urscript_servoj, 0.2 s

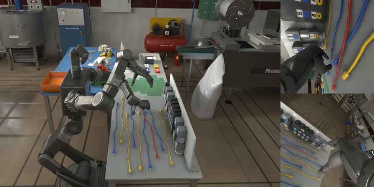R joints 121 44 -67 93 -95 107 -133, 452 -226 496, 0 0 -100, 100 0 0, 96, tips 15 -12 123, 21 106 124, 4 106 125, -13 107 122, -28 104 102. L joints 70 31 -93 100 16 -96 50, 525 207 40, 11 69 -72, -99 16 0, 9, tips 15 -30 124, 15 -64 126, 6 -44 75, -10 -40 66, -22 -39 59. Torso joints 305. Base. Camera 359 -1601 1181, 5 88 -48, 100 -5 3
servoj([2.1183, 0.7740, -1.1779, 1.6296, -1.6513, 1.8743, -2.3155]) # right
rq_move(0) # right
set_thumb([0.015, -0.012, 0.123]) # right
set_index([0.021, 0.106, 0.124]) # right
set_middle([0.004, 0.106, 0.125]) # right
set_ring([-0.013, 0.107, 0.122]) # right
set_little([-0.028, 0.104, 0.102]) # right
servoj([1.2227, 0.5449, -1.6315, 1.7456, 0.2805, -1.6695, 0.8664]) # left
rq_move(231) # left
set_thumb([0.015, -0.030, 0.124]) # left
set_index([0.015, -0.064, 0.126]) # left
set_middle([0.006, -0.044, 0.075]) # left
set_ring([-0.010, -0.040, 0.066]) # left
set_little([-0.022, -0.039, 0.059]) # left
set_torso([0.305])
set_base([0.000, 0.000, 0.0000])

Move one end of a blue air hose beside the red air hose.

servoj([2.1173, 0.7748, -1.1780, 1.6311, -1.6513, 1.8736, -2.3148]) # right
servoj([1.2056, 0.5361, -1.6524, 1.7188, 0.2662, -1.6423, 0.8842]) # left
rq_move(230) # left
set_middle([0.006, -0.044, 0.074]) # left
set_little([-0.021, -0.039, 0.059]) # left
set_base([0.000, 0.000, -0.0001])
